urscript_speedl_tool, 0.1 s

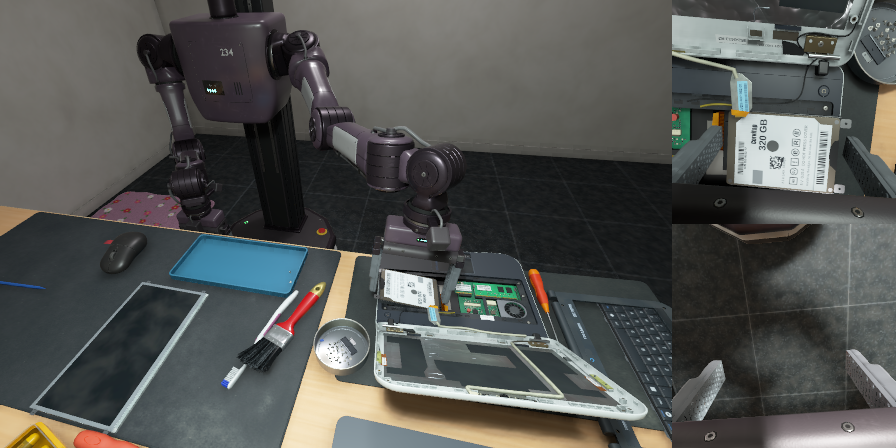R -371 615 683, 0 100 0, 97 0 -23, 110. L 106 439 368, -12 97 -21, -98 -8 17, 110. Camera 1227, -2 63 78, 100 4 0

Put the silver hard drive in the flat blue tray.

speedl(in_tool([0.000, 0.000, 0.000, 0.00, 0.00, 0.00]), a=5) # right
rq_move(0) # right
speedl(in_tool([0.009, 0.013, -0.031, 0.00, 0.00, 0.00]), a=5) # left
rq_move(1) # left
